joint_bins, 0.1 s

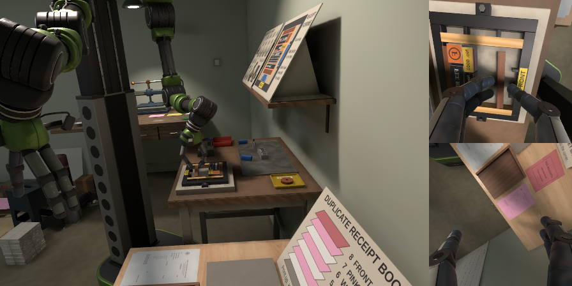R joints 42 64 23 -28 -116 -47, 530 -683 272, 0 0 -100, 100 0 0, 126, tips 0 -75 146, 12 74 147, -12 74 147. L joints -32 5 88 34 -108 67, 385 -31 71, 6 2 -100, -87 -49 -6, 20, tips 0 19 146, 12 -18 146, -12 -18 146. Torso joints 747. Base. Camera 1013 -891 473, -50 82 -29, 86 50 -7

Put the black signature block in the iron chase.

128 128 129 128 128 128 255 128 128 128 128 128 128 128 128 128 135 122 139 132 133 140 52 128 128 128 128 128 128 128 128 128 128 128 128 128
